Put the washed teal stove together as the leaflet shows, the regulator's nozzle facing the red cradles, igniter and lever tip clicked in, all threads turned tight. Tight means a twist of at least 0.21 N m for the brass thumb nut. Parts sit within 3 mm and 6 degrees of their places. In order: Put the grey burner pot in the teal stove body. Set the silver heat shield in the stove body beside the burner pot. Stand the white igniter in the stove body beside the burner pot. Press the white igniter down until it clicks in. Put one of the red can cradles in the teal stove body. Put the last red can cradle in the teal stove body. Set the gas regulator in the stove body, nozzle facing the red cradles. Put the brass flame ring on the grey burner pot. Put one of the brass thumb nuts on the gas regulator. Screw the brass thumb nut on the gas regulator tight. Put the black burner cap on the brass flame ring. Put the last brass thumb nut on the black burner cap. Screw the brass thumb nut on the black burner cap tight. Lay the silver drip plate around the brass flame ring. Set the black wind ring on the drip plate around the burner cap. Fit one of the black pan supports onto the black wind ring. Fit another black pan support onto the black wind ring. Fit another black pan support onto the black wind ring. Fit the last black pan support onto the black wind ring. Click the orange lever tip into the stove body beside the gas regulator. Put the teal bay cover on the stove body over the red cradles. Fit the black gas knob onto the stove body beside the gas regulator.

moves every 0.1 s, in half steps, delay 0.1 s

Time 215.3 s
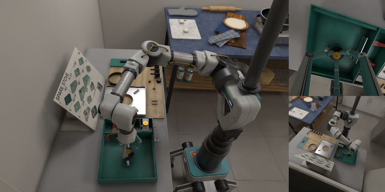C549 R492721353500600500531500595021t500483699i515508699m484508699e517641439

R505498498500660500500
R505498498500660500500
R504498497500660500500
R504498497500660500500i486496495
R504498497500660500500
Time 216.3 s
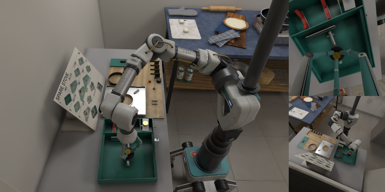C549 R493721353500600500558500419021t500483699i514508699m484508699e520631436

R501498498500632500500t500505499i493498498m507496498
R501496498500586500500t500501500i500500501m501500500
R501496498500542500500t500499500i501500500m499500500
Rt500499500i501501500m498500500
Rt500498499i501502499m498500499
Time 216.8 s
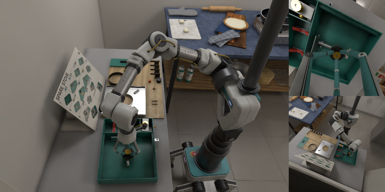C549 R493721353500600500492500400025t500481699i516508700m482509700e522627435

Rt500497500m498501500
Rt500497500i501502500m498501500
Ri502502500m498501500
R503498499500474500500i503501500m499502500
R503498499500426500500t500499500
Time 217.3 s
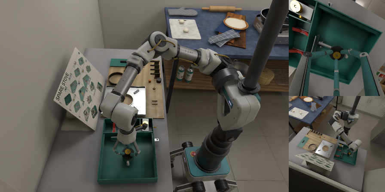C549 R493721353500600500492500400031t500478699i518511699m480510699e522626435

R503498499500382500500
R501500498499354502500
R501498498499346502500
R503498499499342502500e487530505
R503498499502340501500
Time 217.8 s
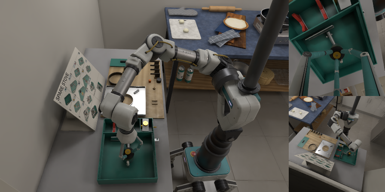C549 R493721353500600499568499427033t500477699i520511699m480511699e520631437

R503498499502340501500
R503498499502340501500
R503498499500340500500
R503498499500340500500
R503498499500340500500
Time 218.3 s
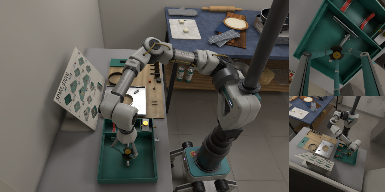C549 R493720353500600500592500539033t500477699i520511699m480511699e518638438

R501498498499340502500e493522501
R502498496499340502500
R504498497499340502500
R504498497502340501500
R503498499502340501500
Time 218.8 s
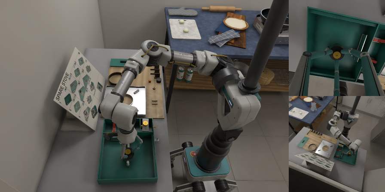C549 R493720353500600500506500600033t500477699i520511699m480511699e517642439

R503498499502340501500
R503498499500340500500e496518500
R503498499500340500500
R503500499500340500500
R501500498500340500500
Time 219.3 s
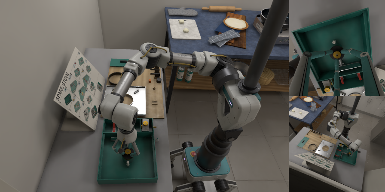C549 R493720353500600500420500559033t500477699i520511699m480511699e516645439

R501500498500340500500
R501498498500342500500
R503498499500342500500e498512499
R503498499502340501500
R503498499502366501500
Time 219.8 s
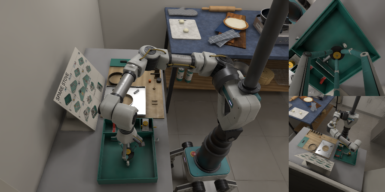C549 R493721353500600500416500445033t500477699i520511699m480511699e515648439

R504498497500414500500
R501500498500458500500
hold
R503498499
hold
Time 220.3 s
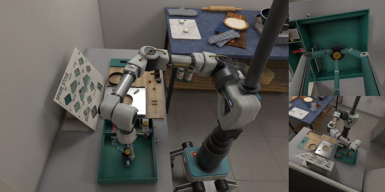C549 R493721353500600500443500418033t500477699i520511699m480511699e515649439

Rt500502500i498499500m502499500
Rt500504500i496498500m504498500
Rm504498500
Rt500504500i496498500m504498500
Rt500504500i496498500m504498500
Rt500499500i500501500m501500500
Rt500503499i495497498m506497498
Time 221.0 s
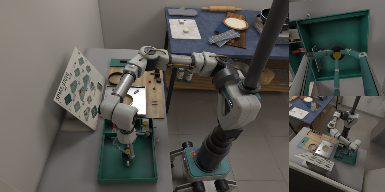C549 R493721353500600500443500418024t500481699i516509699m484509700e515649439

Rt500508497i490494496m511494496
R501498498500508500500t500511497i486492495m514492495
R503498499500544500500
R501498498500586500500t500509497
R503498499500620500500t500505498i491497497m509494497
R501498498500636500500
R503498499500640500500i490498497m508493497
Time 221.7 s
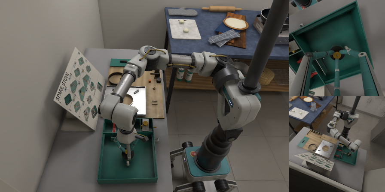C549 R493721353500600500417500443022t500483698i516507699m485510699e515649439

R503498499500642500500e503484499
R503498499500642500500
R503498499500642500500i489499497m507493497
R503498499500642500500t500507498i487498496m509492496
R503498499500642500500t500506499i488499497m508492497
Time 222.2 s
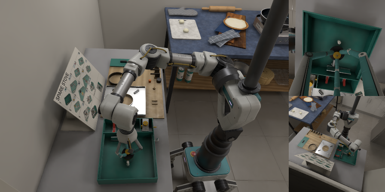C549 R493721353500600500407500537022t500482698i516508699m485509699e516646439

R503498499500642500500t500508498i487498496m509492496
R503498499500642500500t500509498i486497496m511492496
R503498499500642500500i485496495m512491495
R503498499500642500500t500509497e504486497
R503498499500642500500
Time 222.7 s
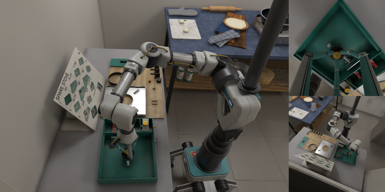C549 R493721353500600500479500598022t500482699i515508699m485508699e516643439

R504498500500636500500i486496496m512492495
R504498500500600500500t500507498i488498497m511493496
Ri489499498m509494497
Rt500508498i488498497m510493496
Rt500509498i487497496m512492496
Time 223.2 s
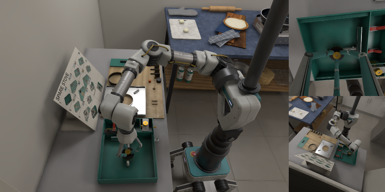C549 R493721353500600500556501583022t500482699i515508699m485508699e517640439

Rt500510497i486497495m513492495
hold
R504498497500512500500t500516495i478493492m520487492
R504498497500534500500t500523491i471488487m529482486
R505498498500556500500i470488487
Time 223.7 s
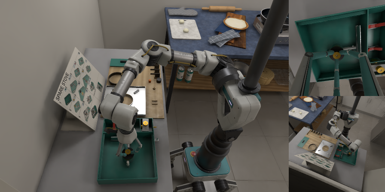C549 R492721353500600500561501579021t500483698i514507699m485508699e517640439

R505498498500568500500m530482486e503490495
R505496498500572500500
R505496498500570500500i470488487
R505496498500568500500
R505496498500564500500
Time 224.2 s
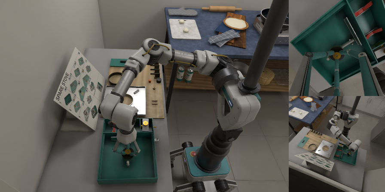C549 R492721353500600500590500544020t500484698i514507698m485509699e517638438

R505496498500558500500
R505496498500552500500
R504496497500546500500i469489487m530481485
R504496497500544500500
R504496497500544500500
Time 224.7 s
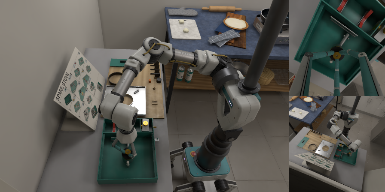C549 R492721353500600500600500507020t500484698i514507698m485509699e518637438

R504496497500544500500
R504496497500544500500
R504496497500544500500
R504496497500544500500t500521493i468490487m529480486e504492497
R504496497500544500500
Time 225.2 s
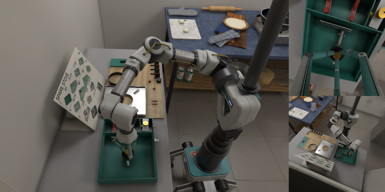C549 R493721353500600500597500477020t500484698i514507698m485509699e518636438

R504496497500544500500
R504498497500544500500i467491486m529479485
R504496497500544500500
R504496497500544500500
R504496497500544500500
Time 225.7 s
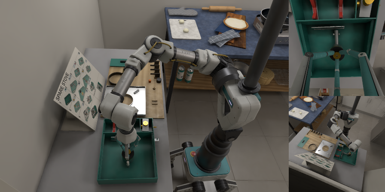C549 R493721353500600500586500449020t500484698i514507698m485509699e519634437

R504496497500544500500i467493486m528478485
R504496497500544500500
R504496497500544500500
R502496496500540500500
R502496496500530500500
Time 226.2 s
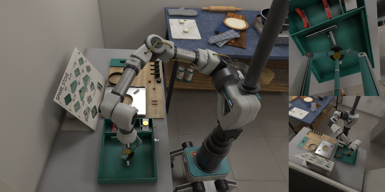C549 R493721353500600500567500425020t500484698i514507698m485510699e520632437

R502496496500522500500t500520493i466495487m527476486
R502496496499518502500m527474485
R502496496501516503500
R502496496502516501500i465497487
R502498496500516500500m526474485
